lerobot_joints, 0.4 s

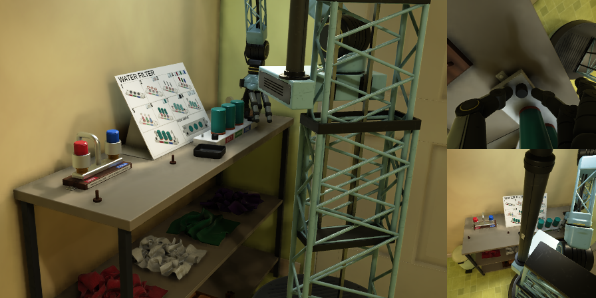R joints -29 46 -22 121 -128 -27 -46, 575 121 904, -6 8 -99, -98 -18 4, 36, tips 0 -29 174, 30 109 169, 0 30 177, -30 111 168. Torso joints 638. Camera -1373 762 1400, 92 -25 -30, -25 -97 3
{"j1.pos": -29.4, "j2.pos": 46.0, "j3.pos": -22.3, "j4.pos": 120.9, "j5.pos": -128.1, "j6.pos": -27.4, "j7.pos": -46.3, "grip.pos": 23, "thumb_x.pos": 0.0, "thumb_y.pos": -29.3, "thumb_z.pos": 174.1, "index_x.pos": 30.3, "index_y.pos": 108.5, "index_z.pos": 168.9, "middle_x.pos": 0.0, "middle_y.pos": 29.7, "middle_z.pos": 177.3, "ring_x.pos": -30.3, "ring_y.pos": 110.5, "ring_z.pos": 167.6, "t1.pos": 637.6}

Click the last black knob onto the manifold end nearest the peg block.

{"j1.pos": -32.9, "j2.pos": 44.8, "j3.pos": -26.2, "j4.pos": 119.8, "j5.pos": -131.7, "j6.pos": -30.3, "j7.pos": -42.8, "grip.pos": 42, "thumb_x.pos": 0.0, "thumb_y.pos": -46.8, "thumb_z.pos": 176.1, "index_x.pos": 30.3, "index_y.pos": 123.3, "index_z.pos": 158.2, "middle_x.pos": 0.0, "middle_y.pos": 40.1, "middle_z.pos": 178.1, "ring_x.pos": -30.3, "ring_y.pos": 123.6, "ring_z.pos": 157.5, "t1.pos": 637.6}
